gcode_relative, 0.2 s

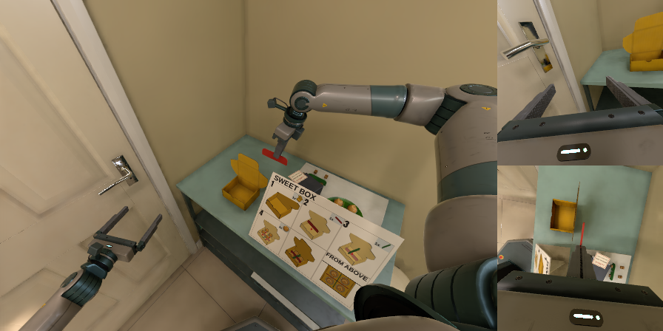R 623 -312 287, 22 10 -97, 55 -83 4, 2. L 625 239 131, 87 -46 -18, -48 -87 -11, 128. Base. Camera 133 -27 755, 69 -23 -69, -32 -95 0

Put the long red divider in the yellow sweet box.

T1 G91 G1 X3.1 Y42.1 Z-20.9 A0.6 B0.1 C0.1 S0.0
T2 G91 G1 X0.1 Y0.4 Z-0.1
